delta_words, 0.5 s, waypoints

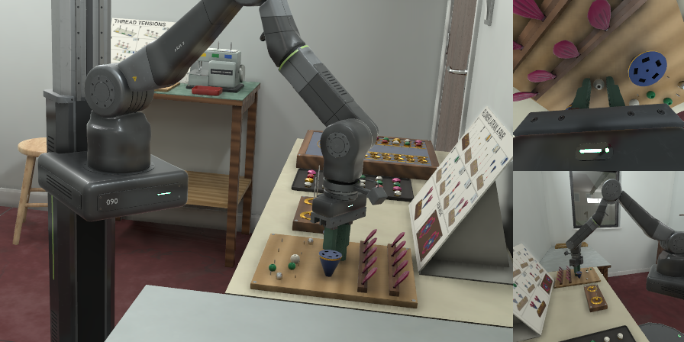R 179 524 1303, 0 100 0, -69 0 -72, 26. Base. Camera 538, 2 27 96, 100 -6 0

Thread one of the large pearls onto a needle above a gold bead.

R up 8 near 1 tipaway 0 close 26 B500500500
